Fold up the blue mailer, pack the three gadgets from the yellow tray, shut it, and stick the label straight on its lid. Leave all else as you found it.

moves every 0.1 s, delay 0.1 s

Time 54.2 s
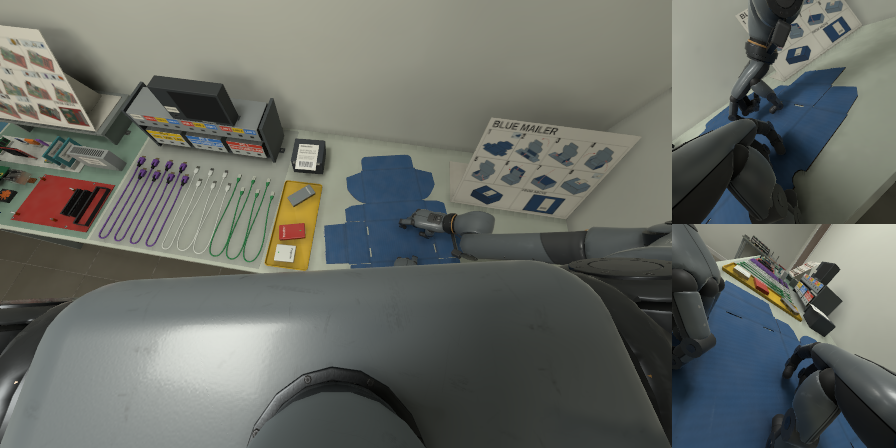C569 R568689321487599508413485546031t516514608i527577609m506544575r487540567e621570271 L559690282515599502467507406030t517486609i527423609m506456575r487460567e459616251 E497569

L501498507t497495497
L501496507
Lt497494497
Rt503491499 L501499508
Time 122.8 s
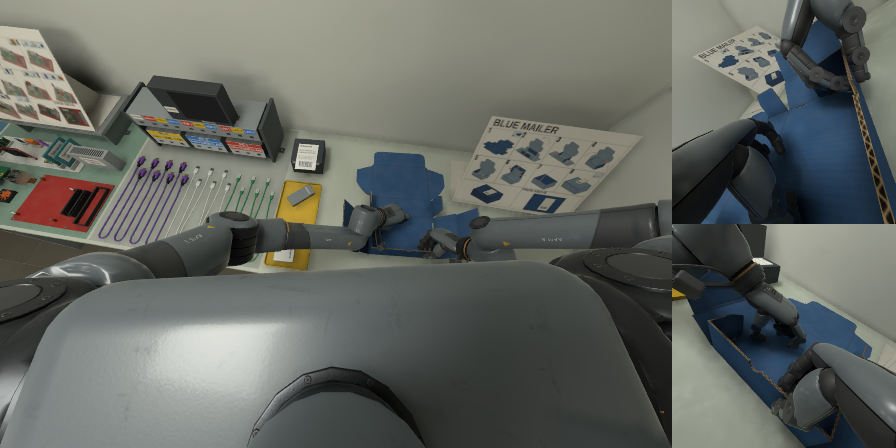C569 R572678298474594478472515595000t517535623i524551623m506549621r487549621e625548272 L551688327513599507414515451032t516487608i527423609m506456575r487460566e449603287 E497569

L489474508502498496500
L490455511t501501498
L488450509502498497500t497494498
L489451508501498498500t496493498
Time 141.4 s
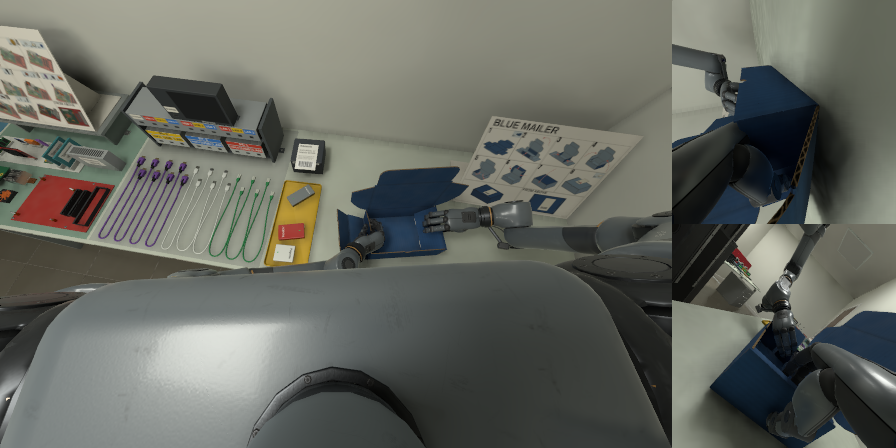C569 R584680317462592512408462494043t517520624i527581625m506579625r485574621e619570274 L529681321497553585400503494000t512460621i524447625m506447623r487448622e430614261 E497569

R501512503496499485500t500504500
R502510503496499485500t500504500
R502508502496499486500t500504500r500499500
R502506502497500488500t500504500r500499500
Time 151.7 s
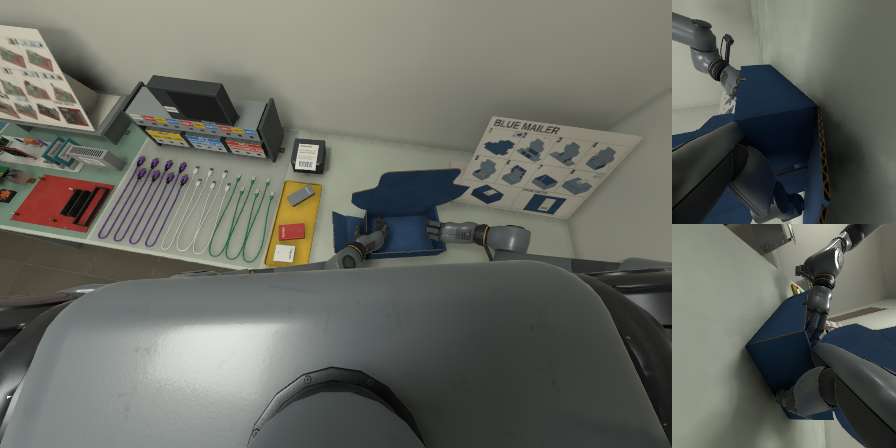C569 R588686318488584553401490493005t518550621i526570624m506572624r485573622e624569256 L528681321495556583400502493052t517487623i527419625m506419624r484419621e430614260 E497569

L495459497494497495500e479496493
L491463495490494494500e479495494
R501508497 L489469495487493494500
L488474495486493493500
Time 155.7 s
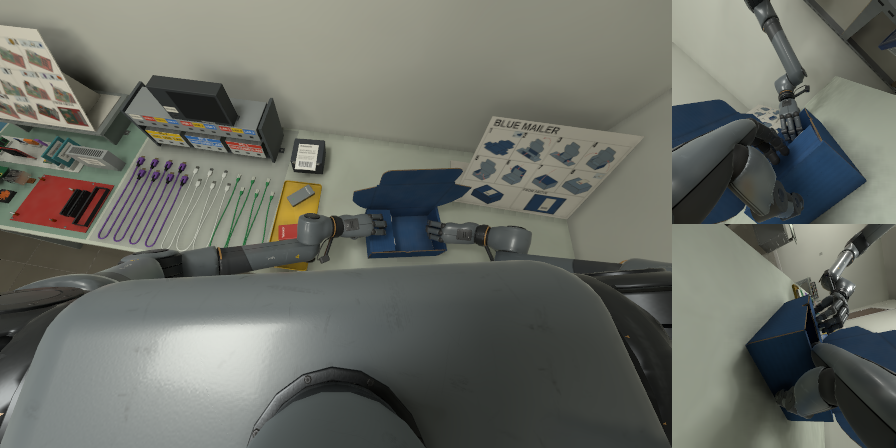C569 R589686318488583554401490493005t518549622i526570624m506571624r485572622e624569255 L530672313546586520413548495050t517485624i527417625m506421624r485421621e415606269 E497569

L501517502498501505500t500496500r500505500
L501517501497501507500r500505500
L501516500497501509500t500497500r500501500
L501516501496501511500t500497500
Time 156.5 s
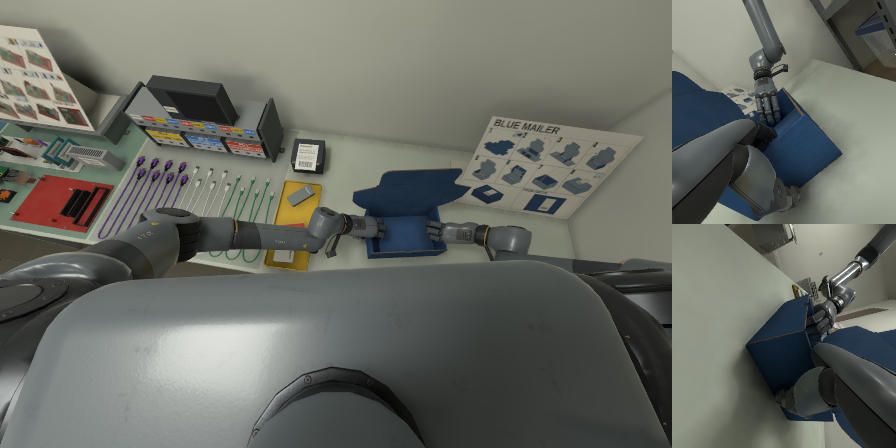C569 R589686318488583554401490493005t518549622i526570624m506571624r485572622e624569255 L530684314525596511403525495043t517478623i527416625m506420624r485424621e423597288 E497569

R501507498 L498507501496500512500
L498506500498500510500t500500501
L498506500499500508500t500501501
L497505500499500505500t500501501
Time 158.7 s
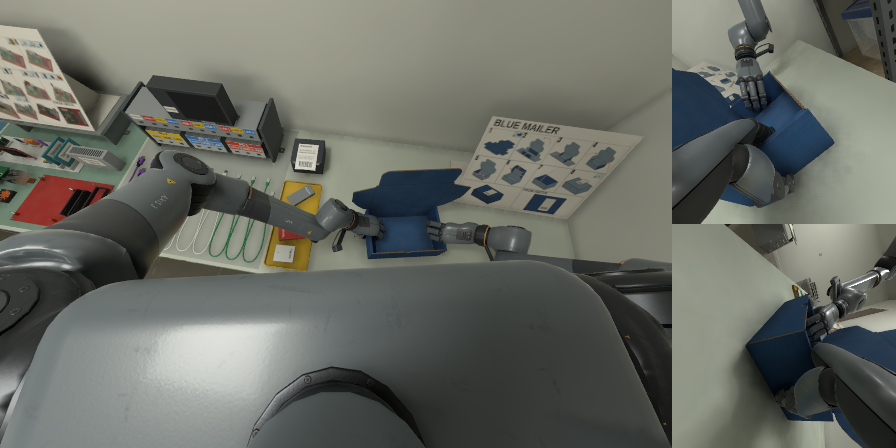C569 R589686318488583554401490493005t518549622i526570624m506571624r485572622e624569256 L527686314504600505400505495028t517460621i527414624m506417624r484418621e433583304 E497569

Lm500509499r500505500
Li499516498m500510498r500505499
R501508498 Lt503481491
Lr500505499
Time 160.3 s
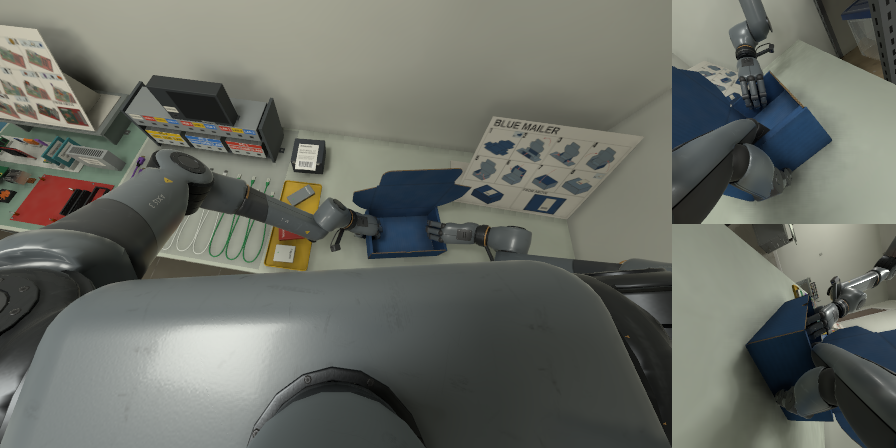C569 R589686318488583554401490493005t518549622i526570624m506571624r485572622e624569255 L526686314504600505400504494011t517453620i526426624m506426624r485426621e432583304 E497569

L500499499t504479489i499512498m500507498r500505499
L500498499
L501498500
Lt504481490i500511498m500506498r500504500
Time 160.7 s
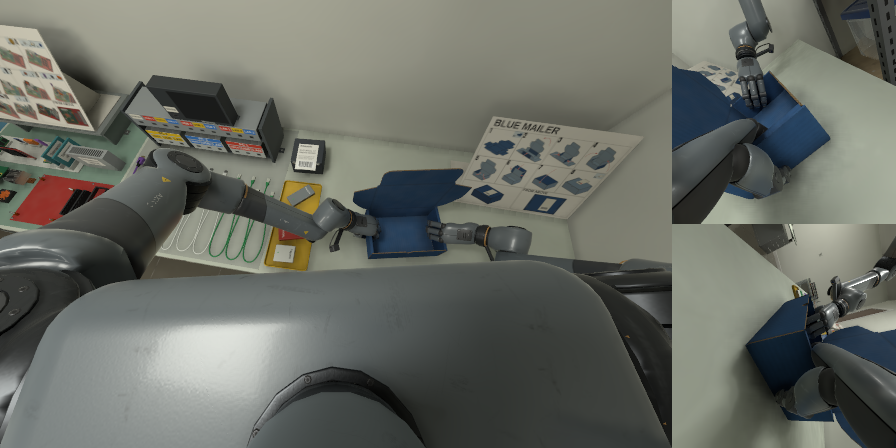C569 R589686318487583554401490492005t518549622i526570624m506571624r485572622e624569255 L525685314504600505400504494005t517450619i526429623m506429624r485428620e431582304 E497569

Lm500507498
hold
Lt504480489r500505499
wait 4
L503501500
hold
hold
L502500500
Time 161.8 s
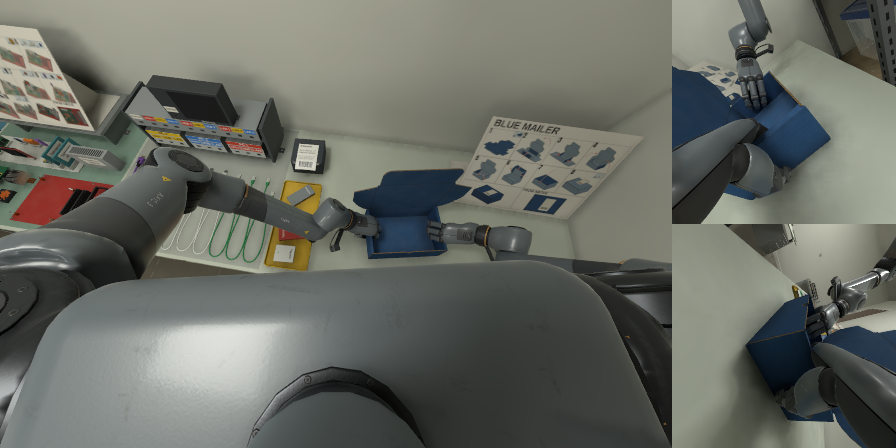C569 R589686318487583554401490492005t518549622i526570624m506571624r485572622e624569255 L525685314504600505400504495004t517450620i526430623m506430624r485430621e432582305 E497569

hold
hold
L500500500
L499500500
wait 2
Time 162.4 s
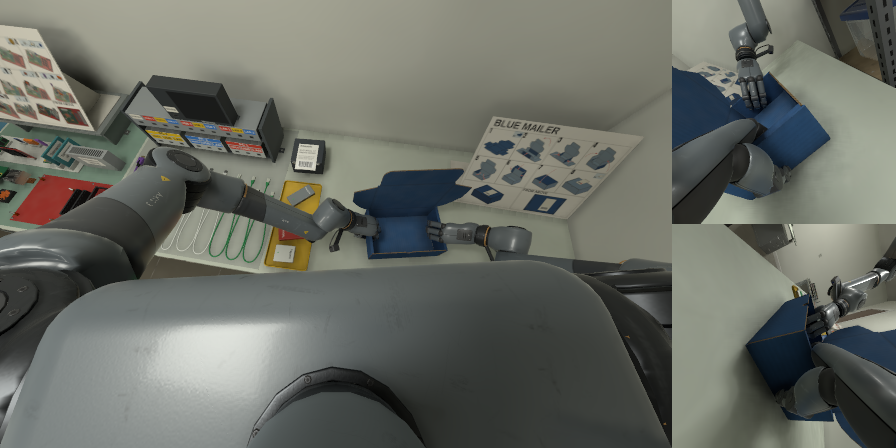C569 R589686318487583554401490492005t518549622i526570624m506571624r485572622e624569255 L525685314504600505400504495004t517450620i526430624m506430624r485430621e431582305 E497569

hold
hold
L499501501
L498501501
L498501501t503480490i500512498m500508498
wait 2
Li500513496m500509497r500506498
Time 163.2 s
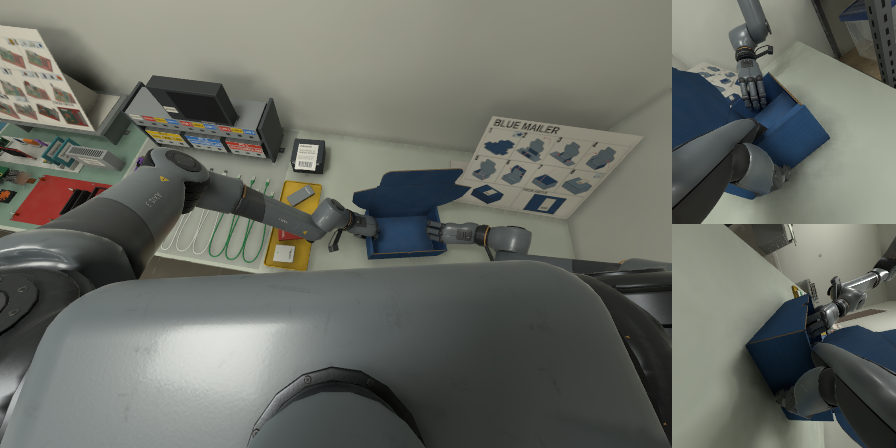C569 R589686318487583554401490492005t518549622i526570624m506571624r485572622e624569255 L524685314504600505400504495004t517449620i526429624m506429624r485429621e430582304 E497569

Lt503480489i500514496m500510497
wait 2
L497501502
L496501501
R501507498 L496501502
hold
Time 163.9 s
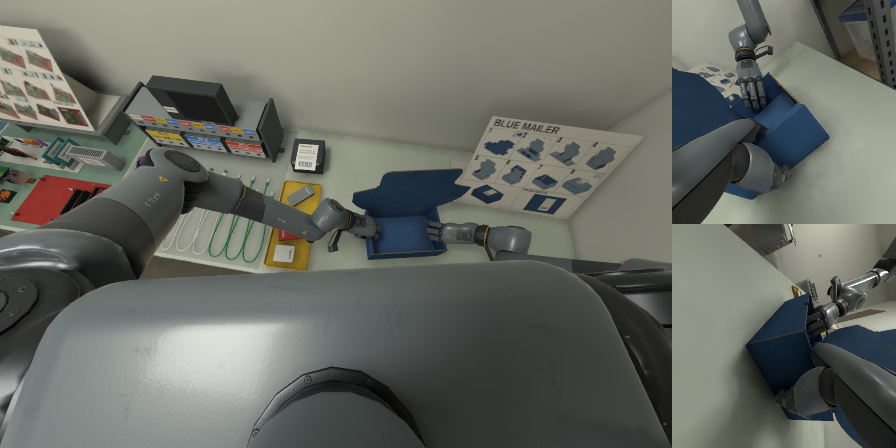C569 R588686318487583554401489492005t518549622i526570624m506572624r485573622e624569255 L524685313504600505400504495003t517448620i526429624m506429624r485429621e430582304 E497569

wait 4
Lt503481490i500514497
hold
hold
L496503502504499500500t502485492i500512497m500509497r500505499
L496506501509498499500t501488494i501510498r500505499
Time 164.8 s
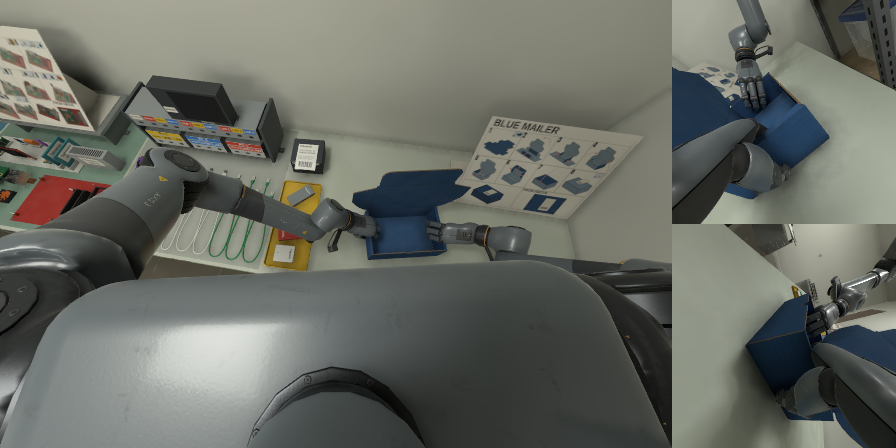C569 R588686318487583554401489492005t518549622i526570624m506572624r485573622e624569255 L524685314504600505400504495003t517448620i526428624m506428624r485428621e430582304 E497569

L496508499513498497500t501490495i501509498m500508497
L496508499516498497500t501491496i501508499m500507498
L495509499517497497500t502492496i501506499r500504499
L495510499517497497500i501505500r500504499
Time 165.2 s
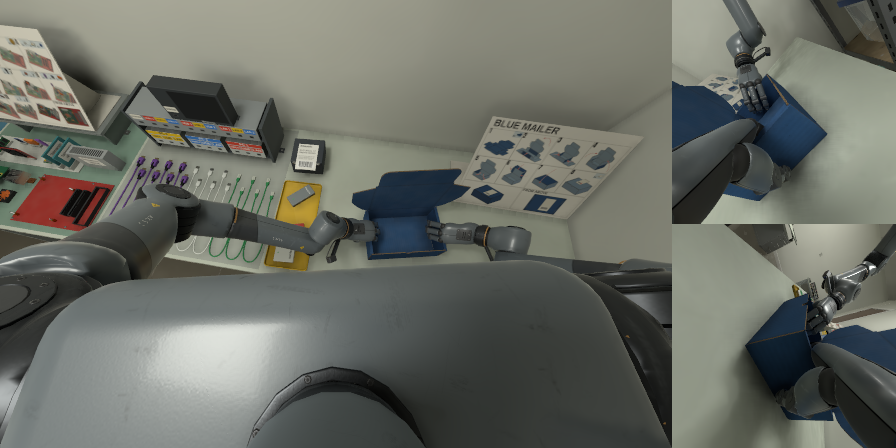C569 R589686318488583554401490492005t518549622i526570624m506572624r485573622e624569255 L524686313509597524401511495004t516450621i526429623m506429624r485428621e423592294 E497569

L494510499517497498500t503488494i499507499m500505498r500503499
L493510499516498498500
L492510499513499499500t502487495m500504499
hold
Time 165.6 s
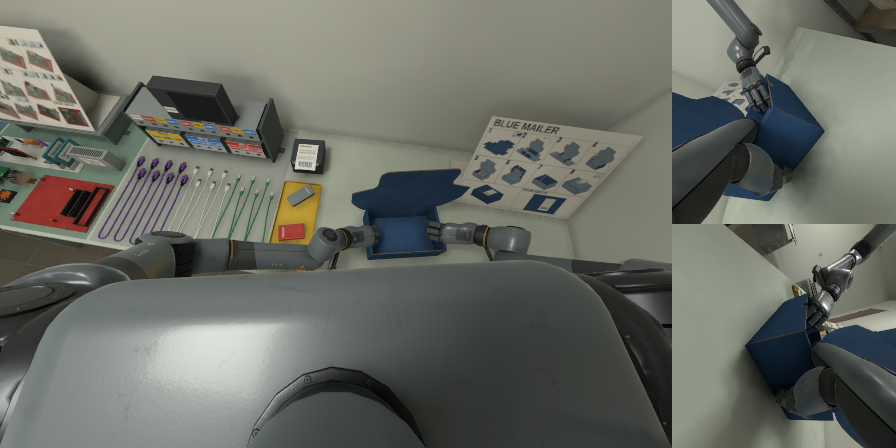C569 R588686318487583554401490492005t518549622i526570624m506572624r485573622e624569256 L524686313512590542402516492005t517452622i526431623m506430624r485428621e419604277 E497569

L492510500506502499500t502488495i500505500r500503500
Lr500503500
hold
hold
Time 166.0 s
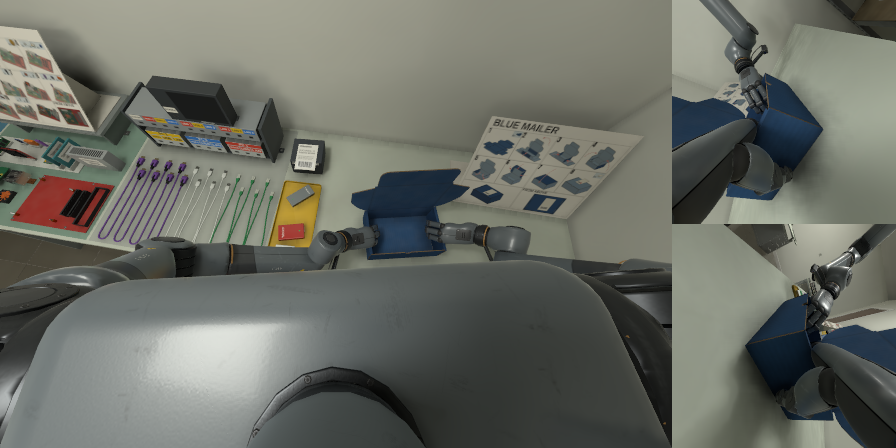C569 R588686318487583554401490492005t518549622i526570624m506572624r485573622e623569255 L524685314511588546401515493005t518452622i526431623m506430624r485428621e419605274 E497569

R495506502505501500500 L487507508502503498500
R488505506505503500500 L482505517502505497500
R483505510505504499500 L477505526503506497500r500504499
R480506514504505499500 L475505530504508497500
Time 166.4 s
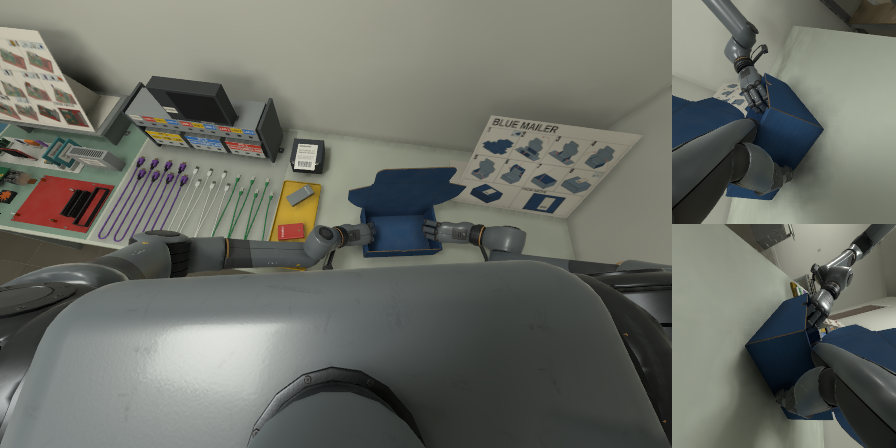C569 R584686320489583555401490496005t518549622i526570624m506572624r485573622e623570256 L520685317512589544401515496005t518452622i526431623m506430624r485428621e417603278 E497569

R479506516504506500500 L475505533503508498500
R480506515504506500500 L476505532503508498500
R481506514504506500500 L477505531503508498500
R481506513504505499500 L477505530502508498500
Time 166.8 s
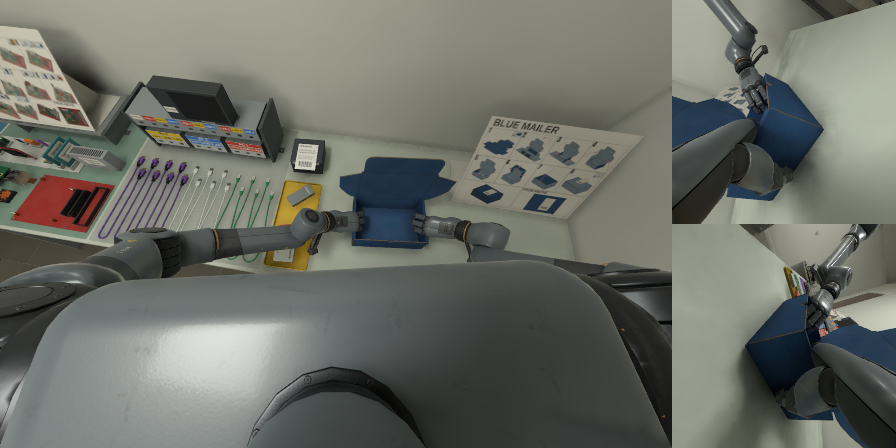C569 R576685325494583556401490505005t518549622i526570624m506572624r485573622e622573254 L512685328517588544401516505005t518453622i525432623m506430624r485429621e414601278 E497569

R480506513504505499500 L476505530502508498500
R479507514504506499500 L476505530502508498500
R479507514504506499500 L476505530502507498500
R481507512504505499500 L477505528502507498500
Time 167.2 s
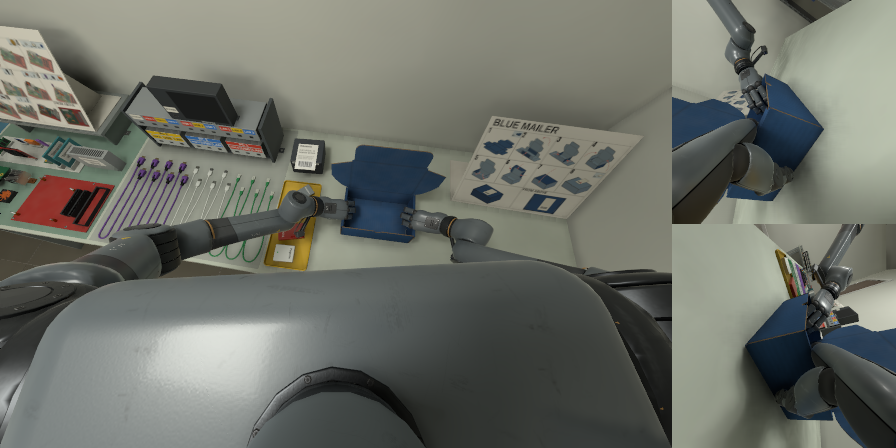C569 R567685330500583556401490514005t518549622i526570624m506572624r485573622e619580251 L504685339520588542402516515005t518453622i525432624m506431624r485429621e413600279 E497569

R489507508504503499500 L484505520
R497507504 L491505510
hold
hold
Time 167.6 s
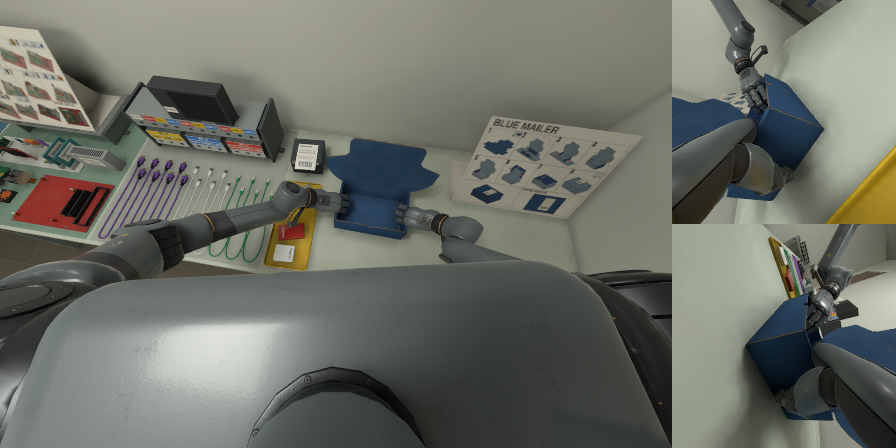C569 R563685332502583556402490518005t518549622i526570624m506572624r485573622e616585248 L501685344522588542403516519005t518453622i525432624m506430624r485429621e414599281 E497569

R501505502t500506498i500498500m500498500r500498499 L494503505t500493497i500502499m500502499r500502500
R501503502t499500500i500499500m500499500r500499500 L495502505t500501500i500501500m500501500r500501500
R501503502t500499500i500501500m500501500r500501500 L495502505i500499500m500499500r500499500
Rt500498500i500502500m500502500r500502500 Lt500502500i500498500m500498500r500498500
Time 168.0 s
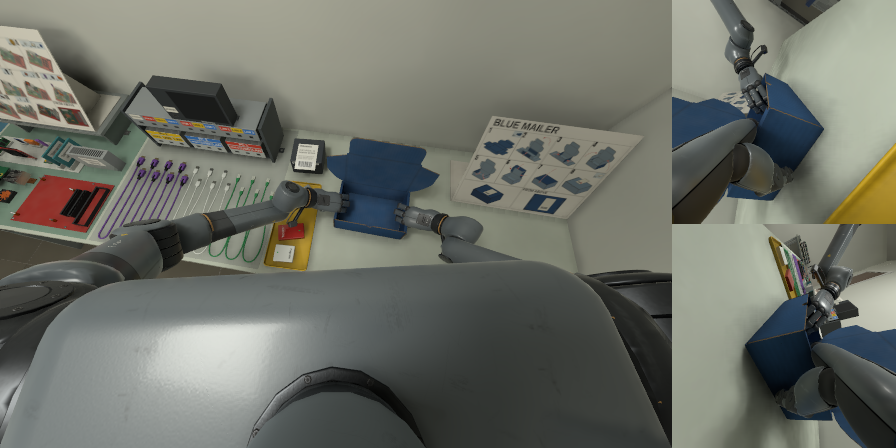C569 R563685332502582557402490518007t518548622i526571624m506572624r485573622e616585247 L500685344522588542403515519007t518454622i526431623m506430625r485428622e414599281 E497569

Rt500498500i500502500m500503500r500503500 Lt500502500i500498500m500497500r500497500
Rt500497500i500503500m500503500r500503500 Lt500502500i500497500m500497500r500497500
Rt500487501i501507500m500506500r500504500 L496502501t499513501i501493501m500494500r499495500
Rt500481501i501508500m500504500r500501499 Lt499518501i501491501m500496500r500497499
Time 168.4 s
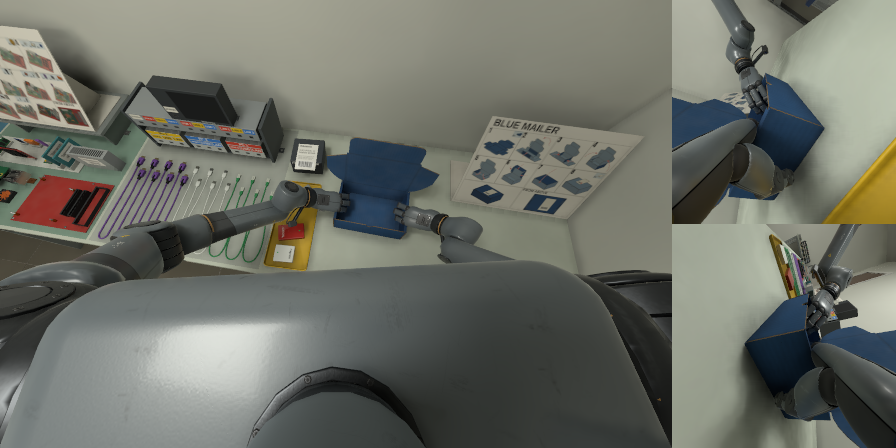C569 R563685333503581558402490518013t517545622i526574624m506575624r485576622e616586246 L500685345523587543403516519013t518456622i526427624m506427625r485425622e414599280 E497569

Rt499481501i501507500m500501500r500499499 Lt499517501i501491501m500499500r500500499
R502502499t499486501i501507500m500499500 L496500501t499512500i501493500
R501487499500499500500t499487500i501511500m500505500r500505500 L496487501500501499500t500512500i501490500m500495500r500495500
R501469499499499501500t500485500i502517499m500512500r499511500 L496471501499501499500t500514500i501485499m500489500r499489500
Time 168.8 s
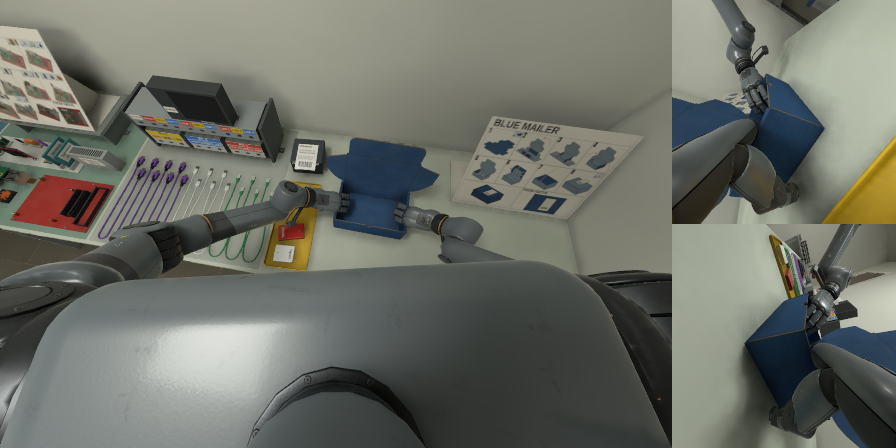C569 R563684332503581558402491518039t517525623i527584624m506578625r485576621e616585245 L500684344523587543403516519039t517475623i527416625m506424625r485424621e414599279 E497569

R500457499493497504500t500482500i502518499m500517500r499516500 L497460499495502499500t500517500i502482499m500484500r499484500
R503456498486496508500t500485500i501508500m500512500r499512500 L495457496491501500500t500517500i501490500m500485500r499485500e479466520
R510460500482499511500t500491500i500499501m500505500r500505500 L493460496488501501500m500491500r499491500
R516465502483503513500i499494501m500499500r500499500 L493465497487501501500i500503501m500498500r500498500
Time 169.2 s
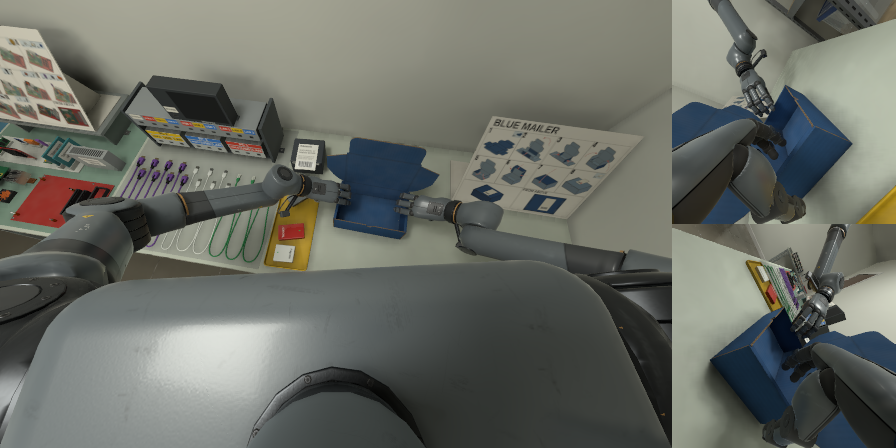C569 R564667331494588546402485516074t517507624i529601624m506594625r483592621e625567253 L498667343523591535403518519074t517494624i529398624m506407625r483407621e405588286 E497569

R519474505491510514500i499494501m500497500r500497500 L496479498491501500500i500504501m500502500r500502500
R520483506499517514500i499495500m500496500 L499492498496500500500i500505500r500503500
R520489506504520514500i500495500m500496500 L500499497i500505500
R520489508505521513500i500495500r500499500 Li500505500
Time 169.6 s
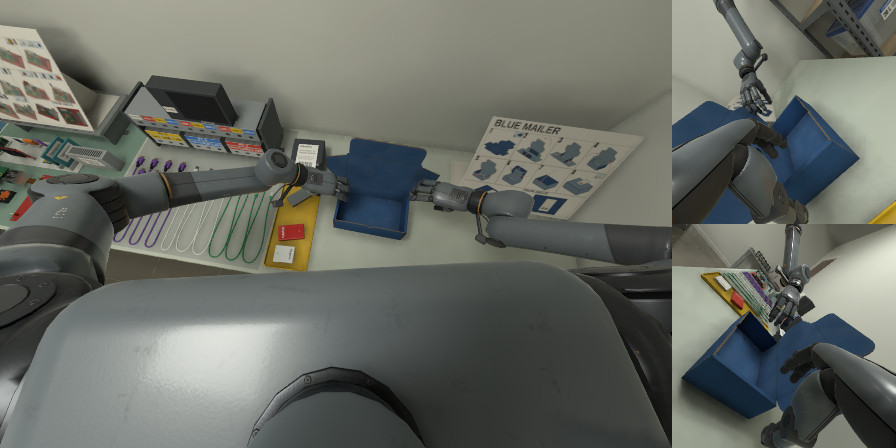C569 R572657333483590539412468535071t517505623i528593625m506591625r484590621e627551259 L496660342523594525403519517076t517498623i528404625m506408625r483408621e401578290 E497569

R520490510505521513500i500496500 Li500504500
R520491511504521513500
R520491510504521513500
R520490509505521513500
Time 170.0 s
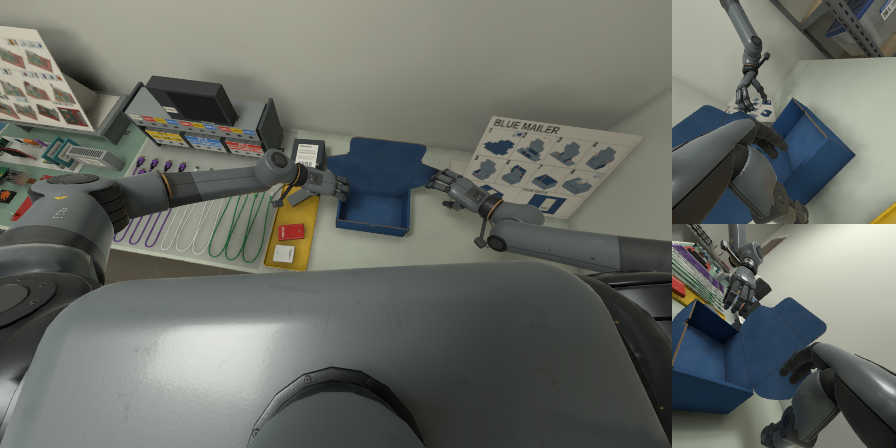C569 R580652338479584551435450557068t517505623i527589625m506589625r484589621e628553252 L496660342523594525403519517073t517498623i528408625m506408625r483408621e401579290 E497569

R519490508505521513500
R518490508504521513500
R517490509504520512500
R515492508504517510500
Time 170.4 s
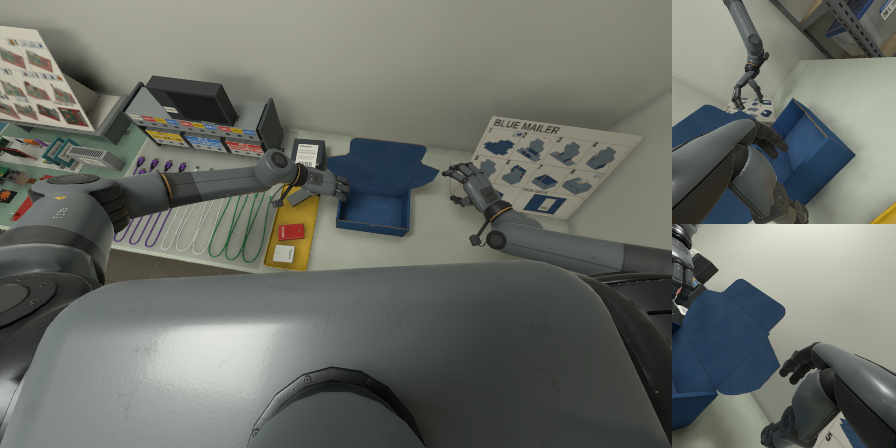C569 R589647342481576562467436569068t517505623i527589625m506589625r484589621e628554248 L496660342523594525403519517073t517498623i528408625m506408625r483408621e401579291 E497569

R509496505502511506500
hold
hold
hold
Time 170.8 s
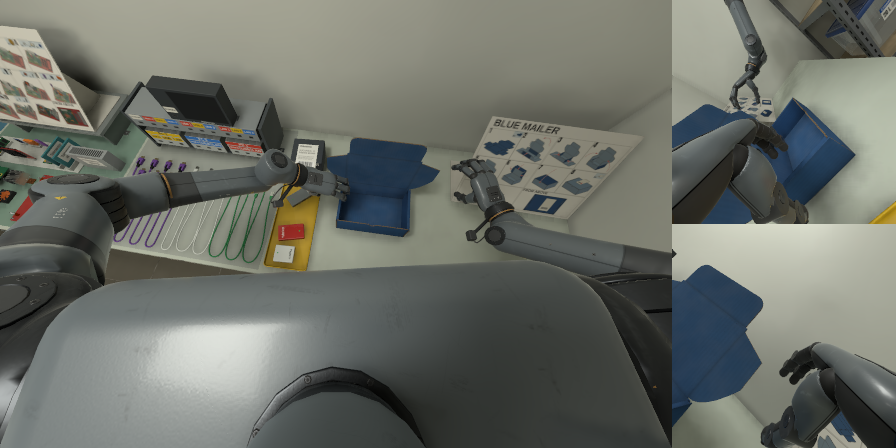C569 R592645344484573566481432571068t517505623i527589625m506589625r484589621e627556247 L496660342523594525403519517073t517498623i528408625m506408625r483408621e401579290 E497569

hold
hold
R499499499 L499499500
R499499498
L499500500
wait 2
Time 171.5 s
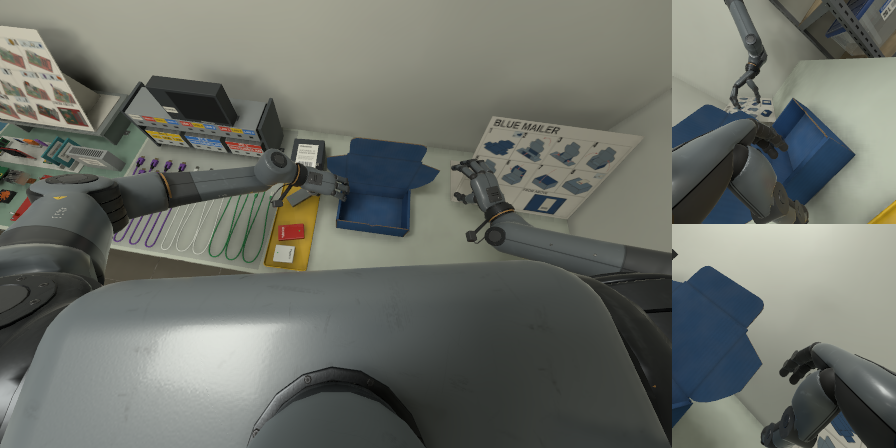C569 R592645343484573566481432570068t517505623i527589625m506589625r484589621e627555247 L496660342523594525403519517073t517498623i528408625m506408625r483408621e401578290 E497569

L495499497493500506500t500502500i500498500m500498500r500498500
L488499493486500512500t500506500i501494500m500494500r499494500
L479499486485499514500t500506500
L472501476486499513500
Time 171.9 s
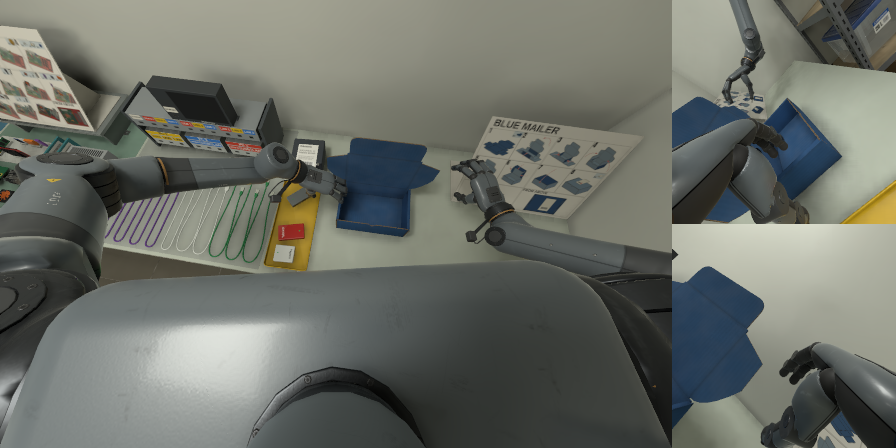C569 R592645343484573566481432571068t517505623i527589625m506589625r484589621e628555247 L492660339512598513402510515080t517501624i528405625m506404625r483405621e402572295 E497569

L467502467491499508500
L466503461497499503500
L465503459499498500500
L465503459
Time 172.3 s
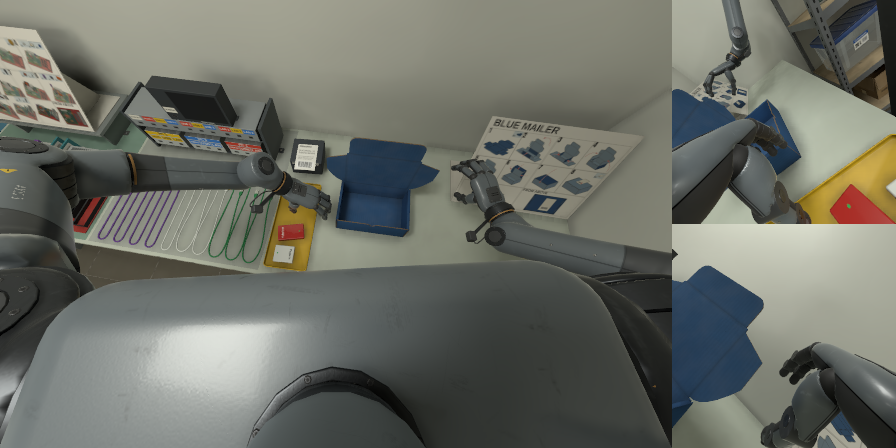C569 R592645343484573566481432571068t517505623i527589625m506589625r484589621e627555246 L478661324502600503401502513085t517504623i528403625m506402625r483402621e395563294 E497569

L466504460500499500500
L467504460
L467504460499499500500
L468507462
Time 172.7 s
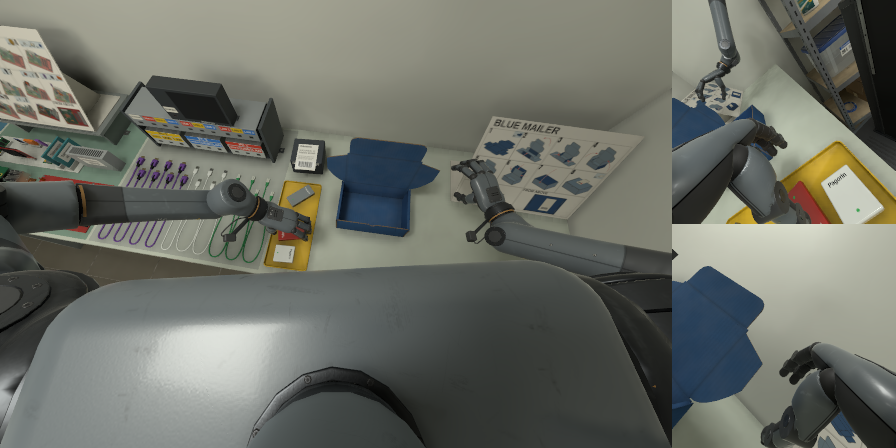C569 R592645343484573566481432571068t517505623i527589625m506589625r484589621e627555246 L463663307503600503401502511085t517504623i528403625m506402625r483402621e383559279 E497569

L477519472500499500500
L487530485
L495523495
L499509499
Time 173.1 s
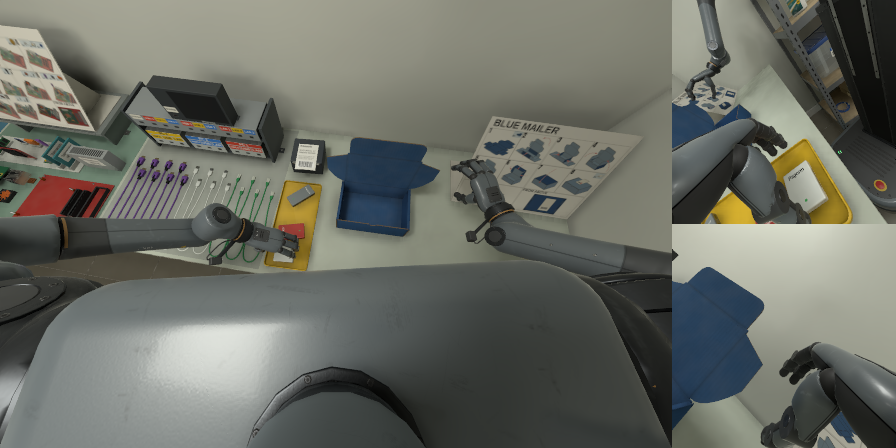C569 R592645344484573566481432570068t517505623i527589625m506589625r484589621e628555247 L455671297503600503400503510085t517504623i528403625m506402625r483402621e378561268 E497569

hold
hold
hold
hold
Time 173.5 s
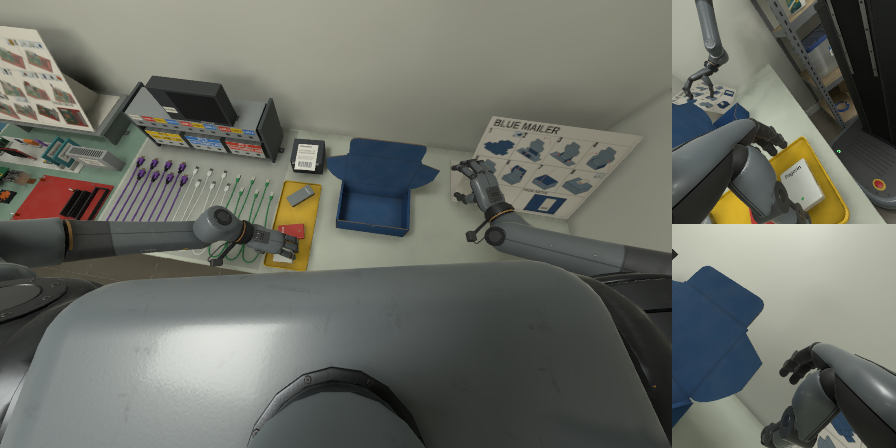C569 R592645343484573566481432571068t517505623i527589625m506589625r484589621e627555247 L454672296503600503400502510085t517504623i528403625m506402625r483402621e378563268 E497569

L501516502
L502531503
L501532502
L500523501
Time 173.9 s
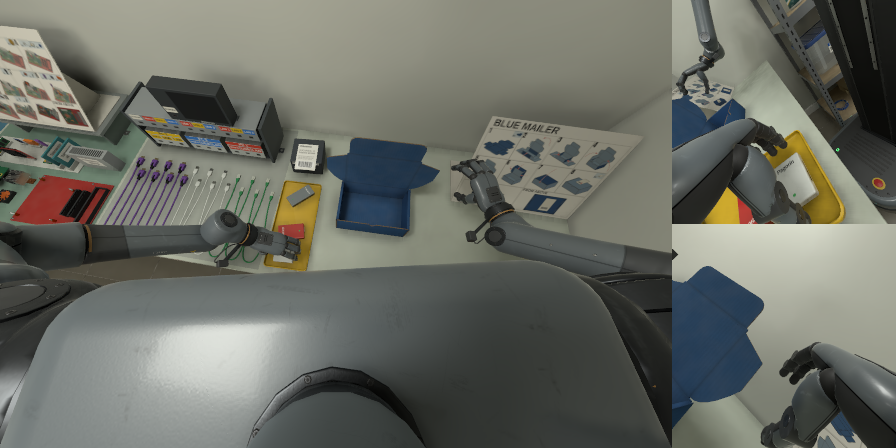C569 R592645343484573566481432571068t517505623i527589625m506589625r484589621e627555246 L455681297503600502401503510085t517504623i528403625m506402625r483402621e380568268 E497569

L500513499
hold
hold
Lt501496501
